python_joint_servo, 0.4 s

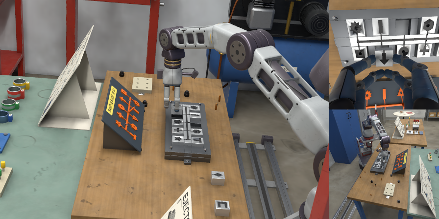R joints 3 62 48 -1 74 -144, 1026 -46 78, -8 -2 -100, -78 63 5, 34, tips 19 -24 147, 18 26 146, -18 6 141, -18 -6 141. Torso joints 396. Base. Camera -302 1106 967, 68 -57 -46, -61 -79 8
arm.servo_j([0.054, 1.078, 0.844, -0.024, 1.296, -2.510])
arm.gripper.move(0.034)
arm.move_thumb(0.019, -0.024, 0.147)
arm.move_index(0.018, 0.026, 0.146)
arm.move_middle(-0.018, 0.006, 0.141)
arm.move_ring(-0.018, -0.006, 0.141)
torso.move(0.396)
base.move(0.000, 0.000, 0.000)

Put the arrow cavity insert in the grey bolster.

arm.servo_j([0.057, 1.084, 0.834, -0.030, 1.299, -2.525])
arm.gripper.move(0.019)
arm.move_thumb(0.019, -0.005, 0.139)
arm.move_index(0.018, -0.002, 0.136)
arm.move_middle(-0.018, -0.001, 0.138)
arm.move_ring(-0.018, 0.001, 0.138)
